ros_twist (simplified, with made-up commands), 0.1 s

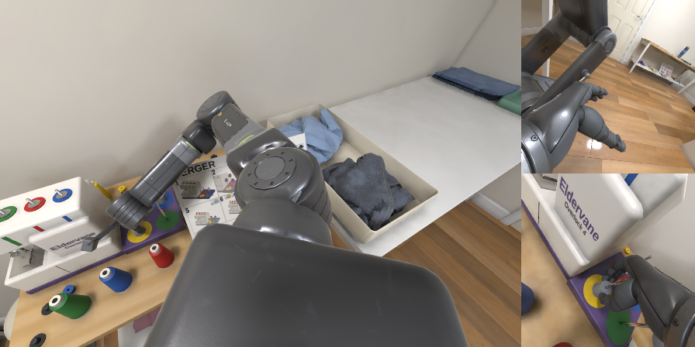R 459 -286 823, 1 -3 -100, 93 -37 2, 22, tips 16 28 124, 24 65 125, 7 65 125, -10 43 56, -22 42 51. L -82 334 552, -77 44 -47, 51 86 -3, 96, tips 15 12 123, 21 -106 124, 4 -106 125, -13 -107 122, -28 -104 102. Base. Head -77 49. Camera 12 -77 1432, 14 -64 -75, -98 -22 1

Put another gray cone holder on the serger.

right_twist: {linear: {x: -0.001, y: -0.003, z: -0.004}, angular: {x: 0.00, y: 0.00, z: -0.04}}
right_gripper: {position: 0.007}
right_thumb: {thumb_x: -0.009, thumb_y: -0.093, thumb_z: 0.043}
right_index: {index_x: 0.006, index_y: 0.045, index_z: 0.015}
right_middle: {middle_x: 0.003, middle_y: 0.045, middle_z: 0.021}
right_ring: {ring_x: 0.000, ring_y: 0.000, ring_z: 0.000}
right_little: {little_x: 0.000, little_y: 0.000, little_z: 0.000}
left_twist: {linear: {x: 0.000, y: 0.000, z: 0.000}, angular: {x: 0.00, y: 0.00, z: 0.00}}
left_gripper: {position: 0.096}
left_thumb: {thumb_x: 0.000, thumb_y: 0.000, thumb_z: 0.000}
left_index: {index_x: 0.000, index_y: 0.000, index_z: 0.000}
left_middle: {middle_x: 0.000, middle_y: 0.000, middle_z: 0.000}
left_ring: {ring_x: 0.000, ring_y: 0.000, ring_z: 0.000}
left_little: {little_x: 0.000, little_y: 0.000, little_z: 0.000}
cmd_vel: {linear: {x: 0.000, y: 0.000}, angular: {z: 0.00}}
head: {pan: 0.00, tilt: 0.00}
